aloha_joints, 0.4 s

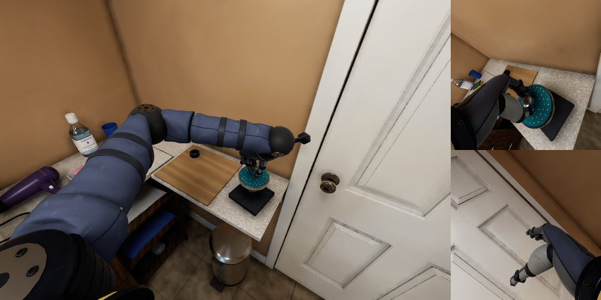R joints 29 33 15 137 4 -77 101, 519 -398 473, 98 22 2, 21 -96 18, 96, tips 15 -12 123, 21 106 124, 4 106 125, -13 107 122, -28 104 102. L joints 91 37 -97 100 57 -101 117, 573 218 146, 0 1 -100, -58 -81 0, 19, tips 16 -30 124, 23 -65 125, 6 -65 125, -10 -40 60, -21 -40 54. Torso joints 726. Base. Head 33 38. Camera 122 46 600, 66 43 -61, 55 -84 0
[1.586, 0.645, -1.698, 1.753, 0.989, -1.763, 2.035, 0.20, 0.016, -0.030, 0.124, 0.023, -0.065, 0.125, 0.006, -0.065, 0.125, -0.010, -0.040, 0.060, -0.021, -0.040, 0.054, 0.512, 0.571, 0.266, 2.395, 0.075, -1.352, 1.769, 1.00, 0.015, -0.012, 0.123, 0.021, 0.106, 0.124, 0.004, 0.106, 0.125, -0.013, 0.107, 0.122, -0.028, 0.104, 0.102, 0.726, 0.000, 0.000, 0.000, 0.578, 0.659]

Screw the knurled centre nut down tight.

[1.581, 0.919, -1.690, 1.917, 0.943, -1.180, 1.206, 0.05, 0.018, -0.058, 0.113, 0.021, -0.053, 0.121, 0.006, -0.052, 0.119, -0.010, -0.042, 0.056, -0.021, -0.040, 0.052, 0.509, 0.571, 0.268, 2.392, 0.077, -1.349, 1.769, 1.00, 0.015, -0.012, 0.123, 0.021, 0.106, 0.124, 0.004, 0.106, 0.125, -0.013, 0.107, 0.122, -0.028, 0.104, 0.102, 0.726, 0.000, 0.000, 0.000, 0.578, 0.659]
